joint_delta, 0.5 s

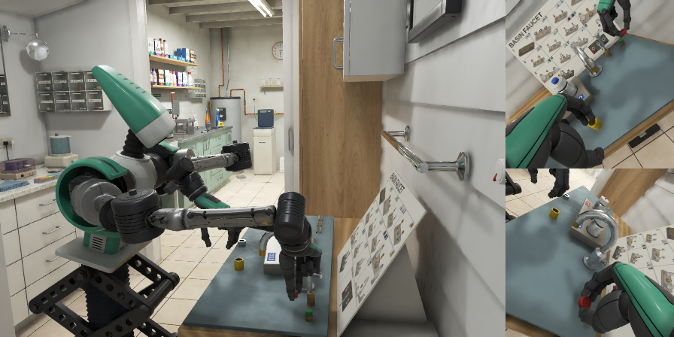R joints 106 44 -81 38 121 -97 -88, 626 -364 77, -1 2 -100, 8 100 2, 14, tips 15 31 124, 24 60 126, 7 60 125, -10 40 59, -21 39 54. L joints 113 2 -87 112 61 -100 102, 402 -139 86, 3 -1 -100, -100 7 -3, 44, tips 15 -17 124, 24 -76 125, 7 -76 125, -10 -40 66, -21 -39 60. Torso joints 144. Base. Camera 713 -1161 470, -20 96 -17, 98 20 -2

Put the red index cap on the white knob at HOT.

R595541498662504542734486t501509498i499492498m500496499r500501497l500501498 L500501501500500500499500t500500500i500500500m500500500l500500500
